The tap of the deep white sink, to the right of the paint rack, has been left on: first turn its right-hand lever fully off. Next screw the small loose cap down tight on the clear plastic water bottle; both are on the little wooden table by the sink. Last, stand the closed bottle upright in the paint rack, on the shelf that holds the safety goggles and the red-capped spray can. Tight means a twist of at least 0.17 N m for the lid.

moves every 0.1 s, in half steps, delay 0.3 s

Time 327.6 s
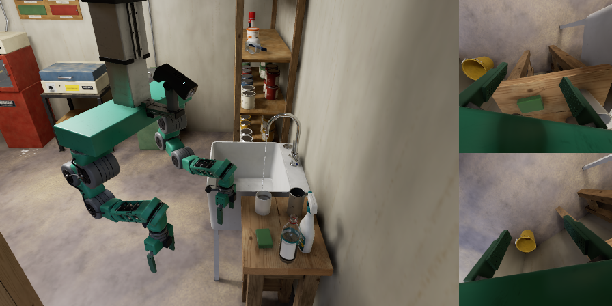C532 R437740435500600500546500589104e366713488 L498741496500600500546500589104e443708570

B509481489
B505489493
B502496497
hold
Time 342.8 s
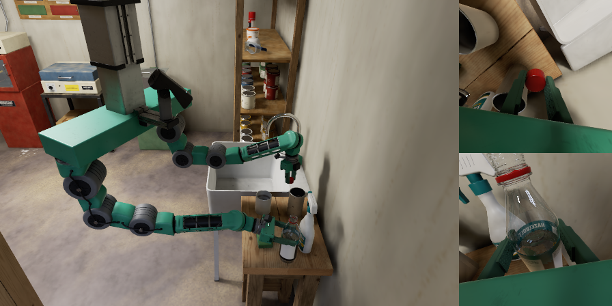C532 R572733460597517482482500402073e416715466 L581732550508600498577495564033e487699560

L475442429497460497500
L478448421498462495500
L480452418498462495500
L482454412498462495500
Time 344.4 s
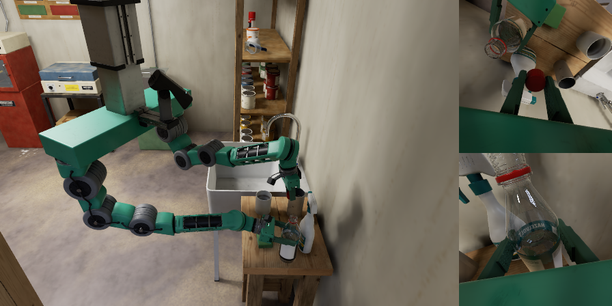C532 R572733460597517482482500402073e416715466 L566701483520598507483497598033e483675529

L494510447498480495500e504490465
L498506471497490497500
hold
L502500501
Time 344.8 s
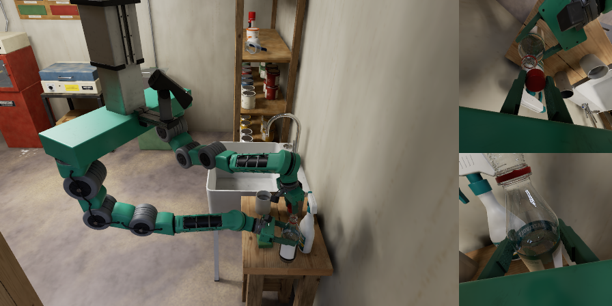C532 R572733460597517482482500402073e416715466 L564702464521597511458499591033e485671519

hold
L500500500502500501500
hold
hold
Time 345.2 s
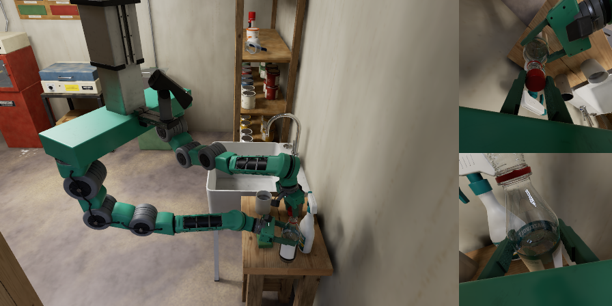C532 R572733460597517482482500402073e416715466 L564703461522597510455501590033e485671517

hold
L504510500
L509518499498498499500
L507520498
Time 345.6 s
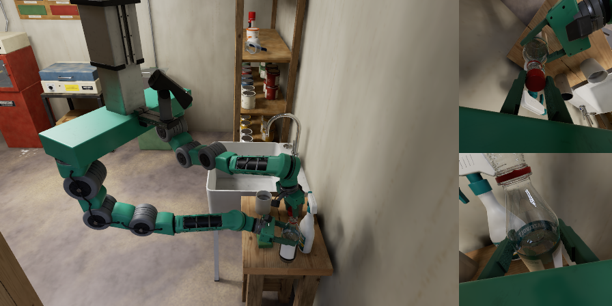C532 R572733460597517482482500402073e416715466 L564703461522597511455500589033e485670516

L504516500
L504510501
L507504505
L509500504
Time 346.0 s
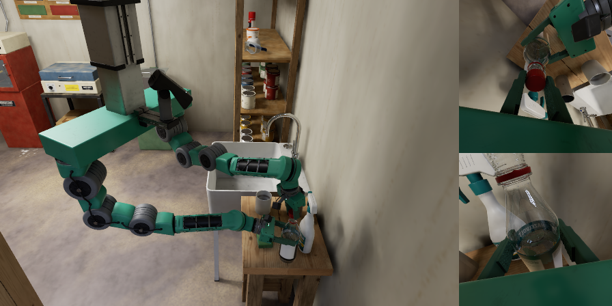C532 R572733460597517482482500402073e416715466 L565706461522597511455500589033e485672516

L507502503499500502500
L506504502497500507500
L501506503493500512500
L499508502490500520500e523486507
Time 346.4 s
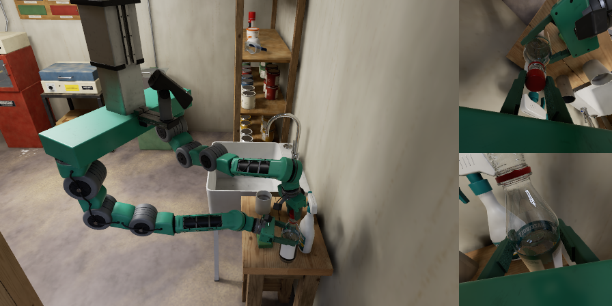C532 R572733460597517482482500402073e416715466 L566707462522597511455500589033e486672517

L498508499487500523500e528486506
L498506499489500524500e528482506
L496502499491500518500
L496502499494500511500
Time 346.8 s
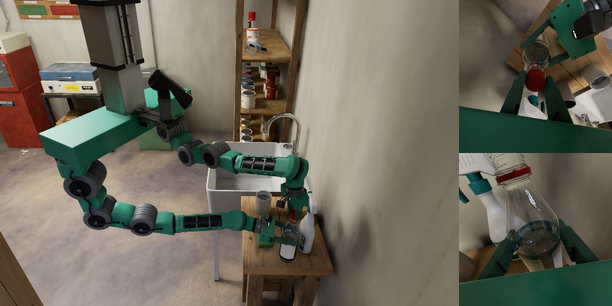C532 R572733461597518482482499402073e416715466 L566708462511599506455500589033e489669517

hold
hold
hold
L500506500500502500500
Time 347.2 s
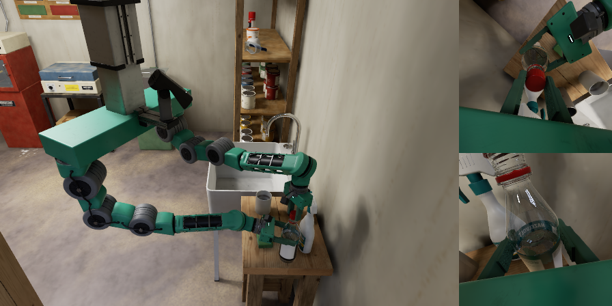C532 R572733460597517482482500402073e416715466 L566709462500600500455500589033e493666518

L500512500
L500514500502502501500
L500512500502504501500
L500508500500516500500
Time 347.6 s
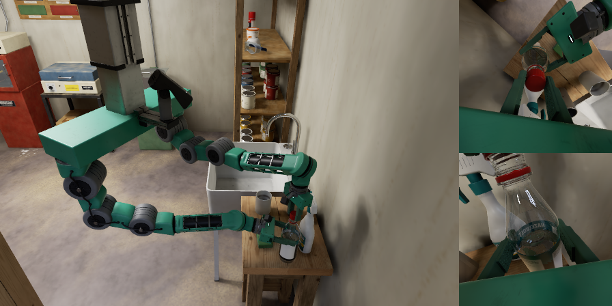C532 R572733460597518482482500402073e416715466 L566710462500600500455500589033e493666519

L500504500501532498500
L500504500501556498500
L502504501500578500500
L502504501500596500500e503526499
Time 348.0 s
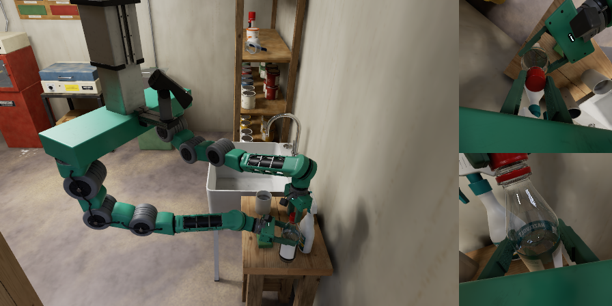C532 R572733460597518482482500402073e416715466 L566711462499600500459500591033e493667518

Re500496500 L500506500501606498500
L500506500501610498500
L500504500501612498500
L502504501500612500500
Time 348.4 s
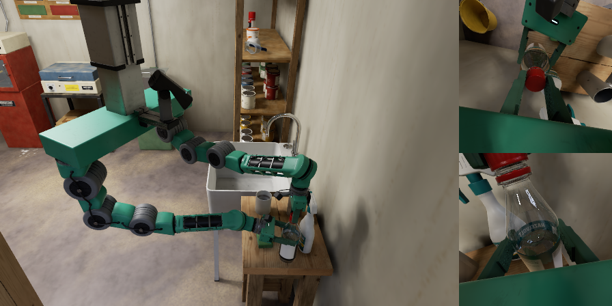C532 R572733460597518482482500402073e416715466 L566711462499600500508500600033e494670518

Re500498500 L500504500500612500500e503526497
L500504500501612498500
L500504500501610498500
L500504500501612498500
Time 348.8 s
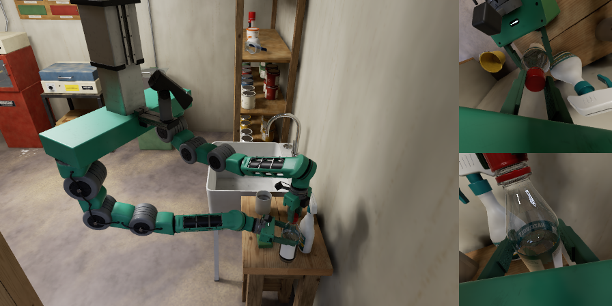C532 R572733460597518482482500402073e416714466 L566711462500600500581500558033e494673518

L502504501500610500500
L500504500500610500500
L500504500501612498500
L500504500501610498500
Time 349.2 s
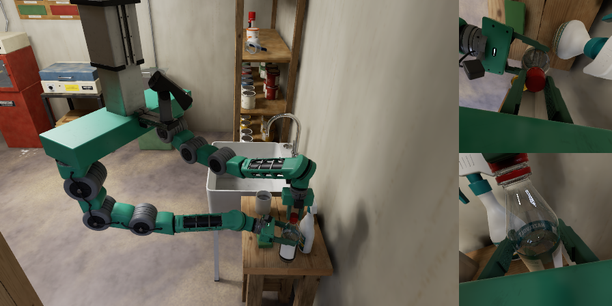C532 R572733460597517482482500402073e416714466 L566711462500600500599500485033e495677517

L500504500500612500500
L502504501500610500500
L500504500500610500500
L500504500500610500500
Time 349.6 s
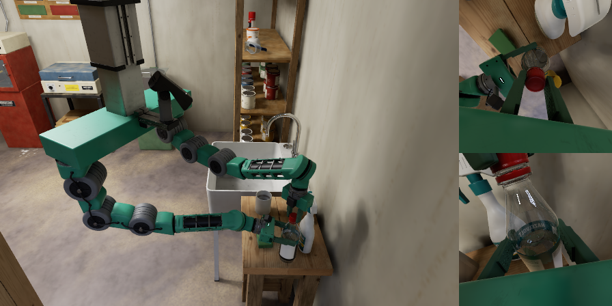C532 R572733460597517482482500402073e416714466 L566712461500600500560500420033e495679517

L500504500498612499500
L500504500498610499500
L500504500501608498500
L500504500501596498500
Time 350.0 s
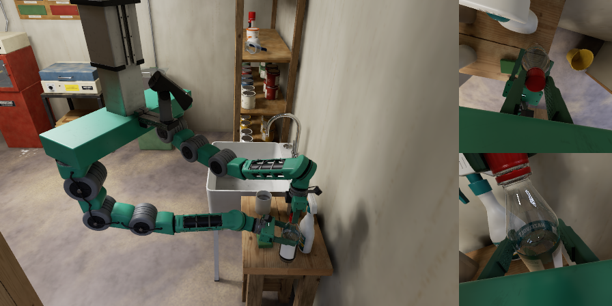C532 R572733460597518482482500402073e416714466 L566712461499600500487500401033e496679516

L500504500500586500500
L499504502500572500500
L500504500500562500500
L500504500500550500500
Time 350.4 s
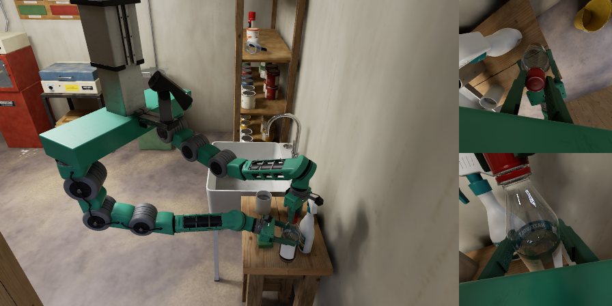C532 R572733460597517482482500402073e416714466 L566712461500600500425500434033e496680516

L500504500500540500500
L501504503501530498500
hold
hold
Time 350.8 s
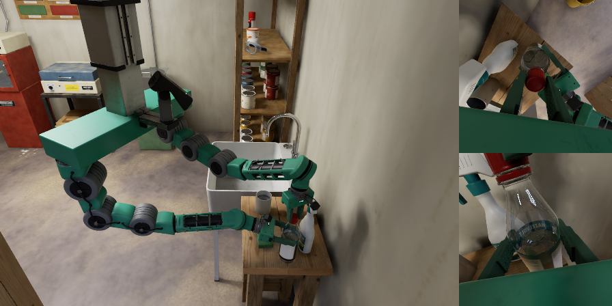C532 R572733460596518479479500402073e416715467 L566712461499600500406499465034e496680516

hold
L499504504500508500520
hold
hold
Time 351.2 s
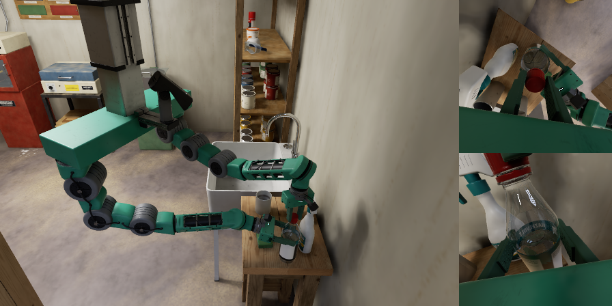C532 R572733460596518479479499402073e416715467 L566712461500600500404500472033e496680516

hold
L499504502502506501500
hold
hold
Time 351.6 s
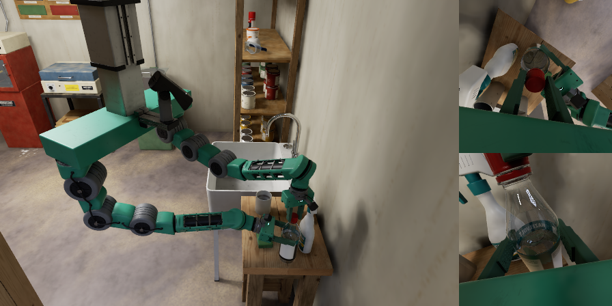C532 R572733460596517479479499402073e416715467 L566712461500600499404500473034e496681516

hold
L500490500
L501472498500498500500
L503450497498496499500
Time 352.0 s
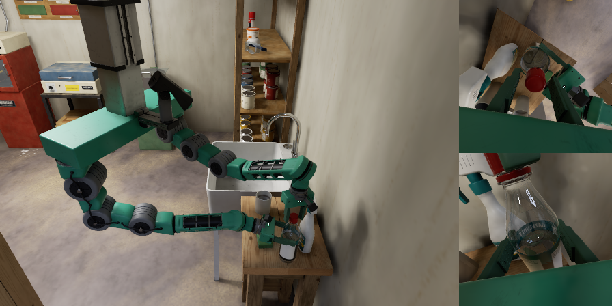C532 R572733460597517482482500402073e416714466 L566712462499600500403499475053e496681516

L506440496498494499500
L506448507499490497500
L505466521496484494500
L502482535495480492500
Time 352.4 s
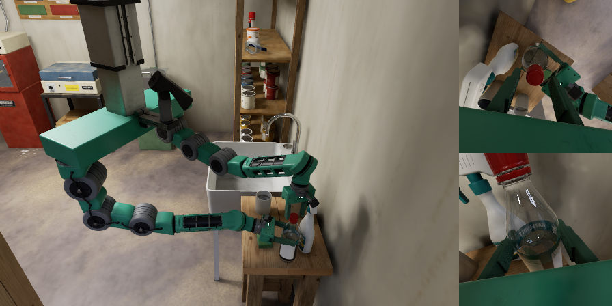C532 R572733460597517482482500402073e416714466 L566706461500600499404499474053e496677516

L493488540496482492500
L484486543498484495500
L480486542498486495500
L483482541498488495500
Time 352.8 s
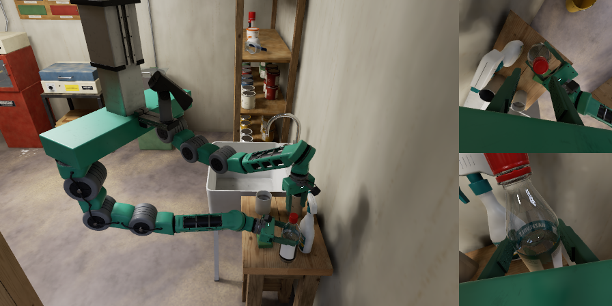C532 R572733460597517482482500402073e416714466 L567699466504600497407503463053e496676518

L487482536499490497500
R497484501 L493484523498494499500
R491460501
R479434494
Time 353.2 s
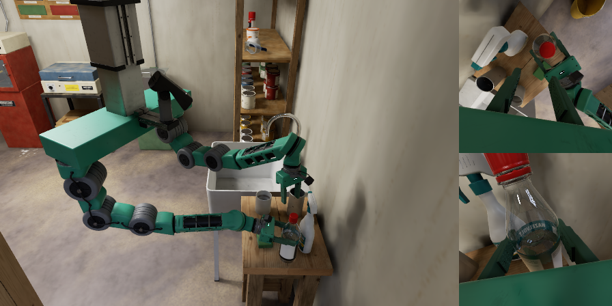C532 R572733460597517482482500402073e416714466 L563697473508600496411505455053e490678525

R469422480501502498500
R454424464501504498500
R441422452499506497500
R434420443499506497500e438492488
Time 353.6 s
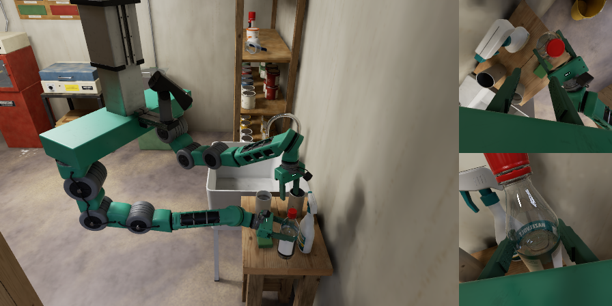C532 R569725460597518482482500402073e414712466 L562695476509599495412505452053e489677527

R433420441499506497500e442502489
R434418441501506498500
R434420441501506498500 L502500501
R433418441499506497500
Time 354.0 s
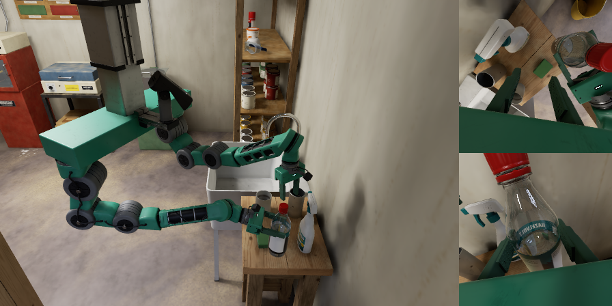C532 R556710451596518479479500402073e403709464 L562695476508600495412505452053e489676527

R431420440499506497500
R431418440499506497500
R433418441501506498500
R433418441499506497500
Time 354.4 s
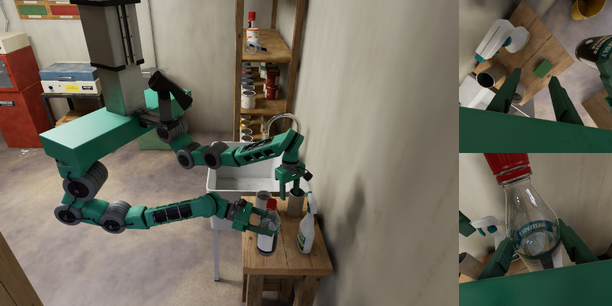C532 R542695439595518475475500403073e392707462 L563695476508600495412505452053e489676527

R432420442499506497500
R432422442498506499500
R431422440500506500500 L500500500
R431420440501506498500
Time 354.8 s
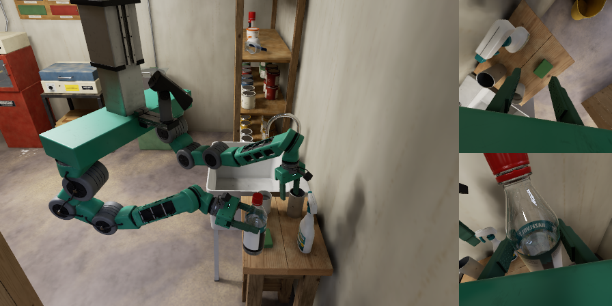C532 R530681429594518472472500404073e385708462 L563695476508600495412505452053e489676527

R431420440499506497500
R430422442499506497500
R430420442499506497500
R430420442501506498500
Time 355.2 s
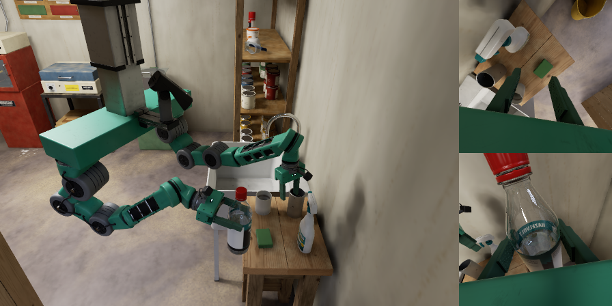C532 R516666418593518469469500405073e383709461 L562695476508600495412505452053e489676527

R433420441500506500500
R431420440500508500500
R431422440498508499500
R430422442499506497500
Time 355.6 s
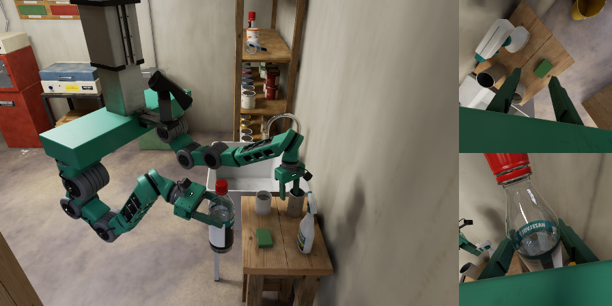C532 R500649405592518466465500406073e389712456 L562695476509600495412505452053e489677527

R434424443499506497500
R445434452
R458452465500504500500
R474472478500504500500
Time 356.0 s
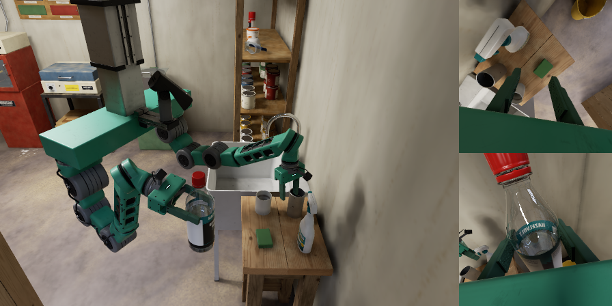C532 R486634394591518462462500408073e399711443 L562695476509600495412505452053e489677527

R489488489
hold
hold
hold
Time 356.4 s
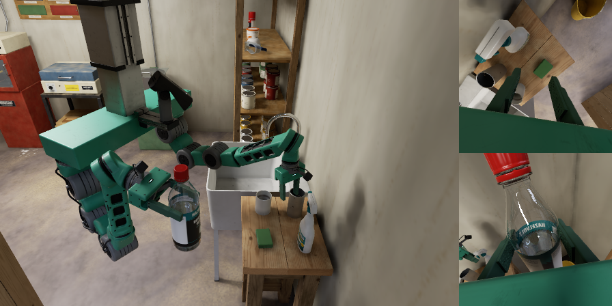C532 R478626388590518460459499409073e405706430 L562695476509599495412505453053e489677527

hold
hold
E492498
E473494
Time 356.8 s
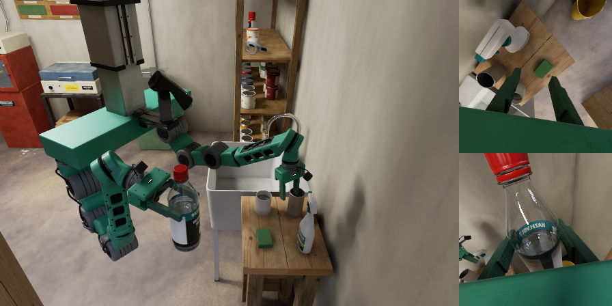C532 R478626387590518460459500409073e405706430 L562695476509600495412505452053e489676527

E445488
E414482
E385475
E361470
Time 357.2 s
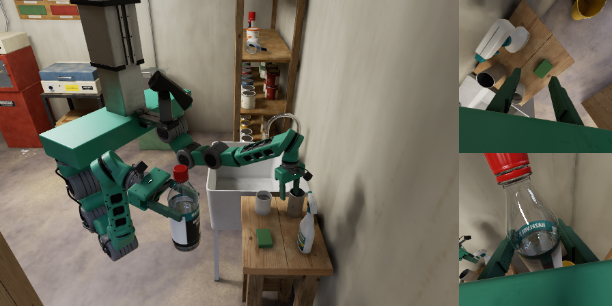C532 R478626387590518460459500409073e405706430 L562695476509600495412505452053e489676527

E343466
E333464
E330463
E336465
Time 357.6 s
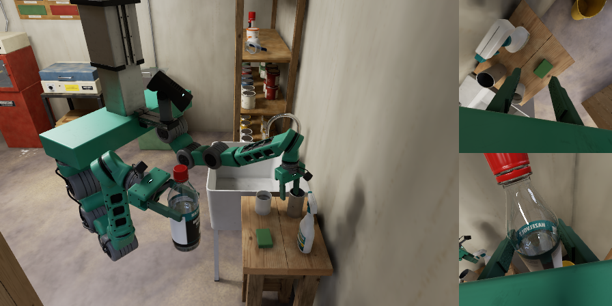C532 R478626387590518460459500409073e405706430 L562695476509600495412505452053e489676527

E348467
E368472
E394477
E426484
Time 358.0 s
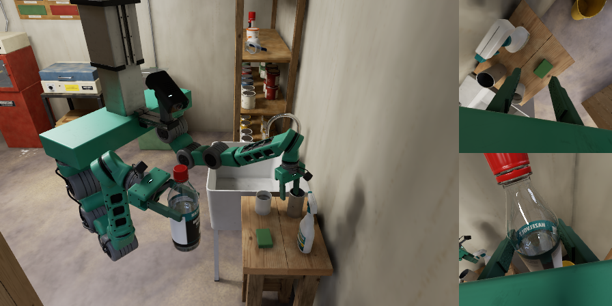C532 R478626387590518460459500409073e405706430 L562695476509600495412505452053e489676527

hold
hold
hold
hold
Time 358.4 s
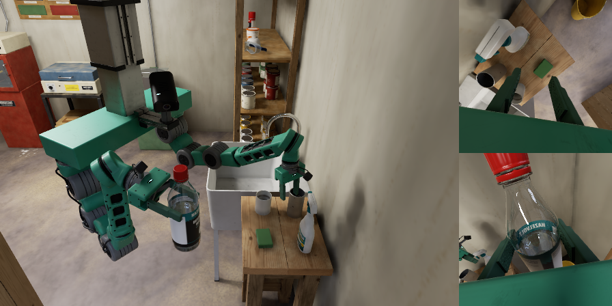C532 R478626387590518460459500409073e405706430 L562695476509600495412505452053e489676527

hold
hold
hold
B500501501
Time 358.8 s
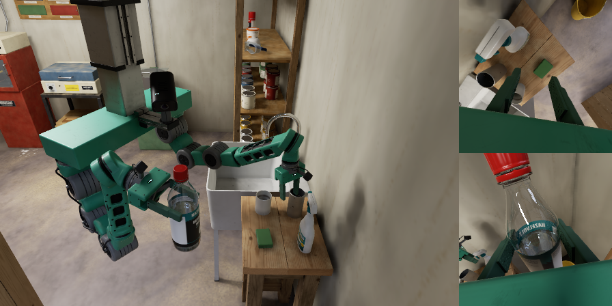C532 R478626387590518460459500409073e405706430 L562695476509600495412505452053e489676527

B499502506
B498505516
B496509527
R501498502 B495513536
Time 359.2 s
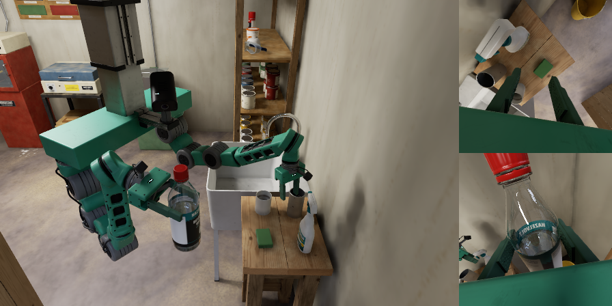C532 R478626388590518460459500409073e405706430 L562695476508600495412505452053e489676527

B493516545
B492518555
B490520563
B489523569
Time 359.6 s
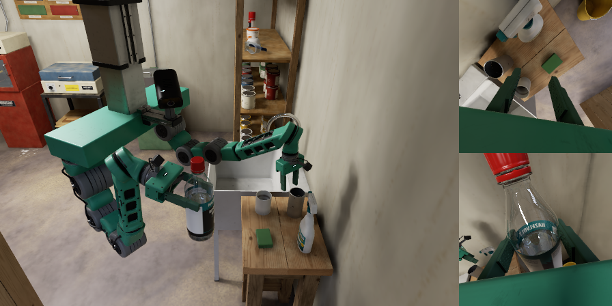C532 R489626399593518467467500406073e411706434 L566695494509600496417505445053e488676536

B488525574
B488526578
B488526582
B487527583
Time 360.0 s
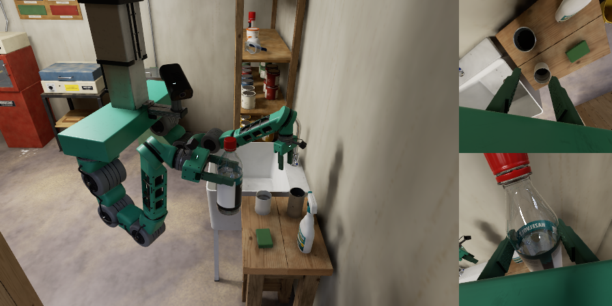C532 R510626427597518485485500401073e426706446 L567695535510599497428505431053e483677560

B487528584
B487528583
B487526581
B488525577
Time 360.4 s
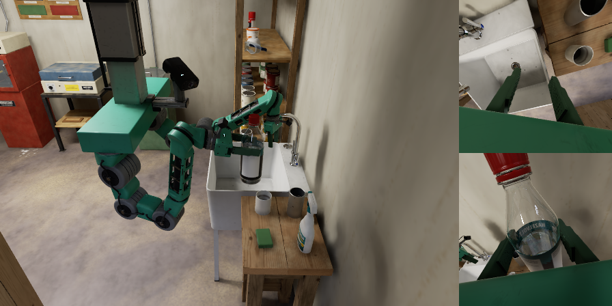C532 R529626467598518509509500400073e442706466 L559695586510599500447505416053e471677590

B489524573
B490522567
B491520560
B492518553
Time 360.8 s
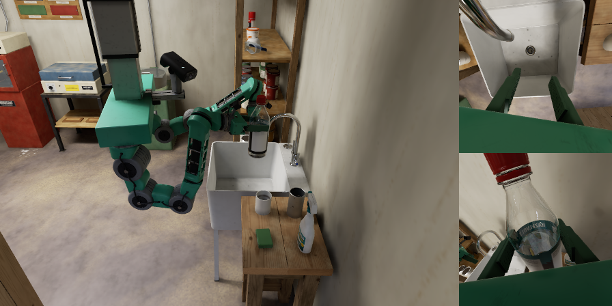C532 R536626505594518528529500404073e453706489 L541695627510599502465505406053e452677616

B493515544
B495511534
B497508525
B498505514
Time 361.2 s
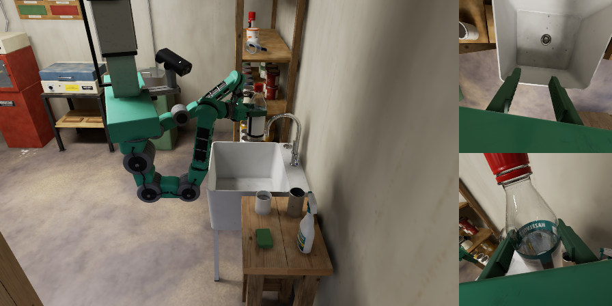C532 R536626541587518546547500412073e458706508 L517695662509599504484505401053e434677633

B500502506
B503501508
B507502516
B512505528
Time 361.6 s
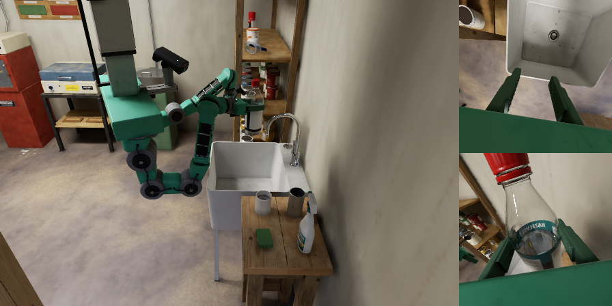C532 R535626553584518552553500415073e458706516 L508695672509599504490505401053e425677639

B516507538
B520509547
B523510555
B526512563
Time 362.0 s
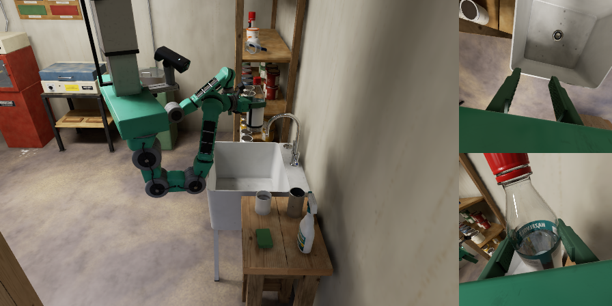C532 R538626564581518556557499418073e462706521 L504695681509600505496505400053e424677643

B528513569
B531515575
B532516579
B533516582
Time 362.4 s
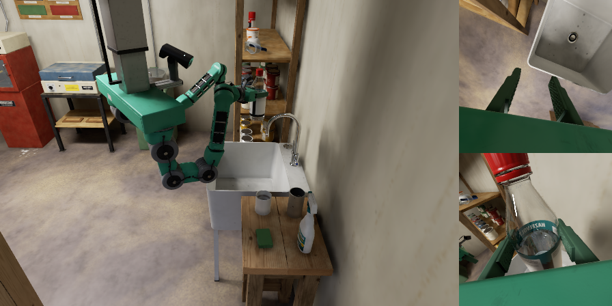C532 R542626597570518569570499429073e474706541 L490695707508599506513505401053e417677655

B534516583
B534516583
B534516583
B533516580
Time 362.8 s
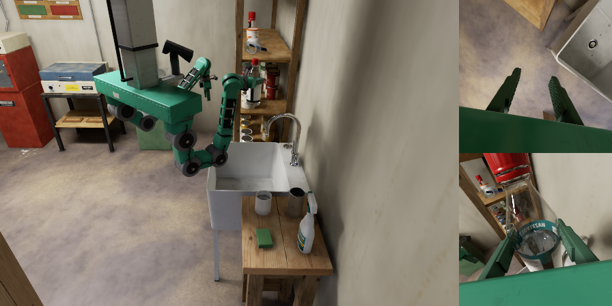C532 R538626644552518583585500447073e485706573 L462695739506599508535505406053e404677671

B531515576
B529514572
B527512566
B525511559
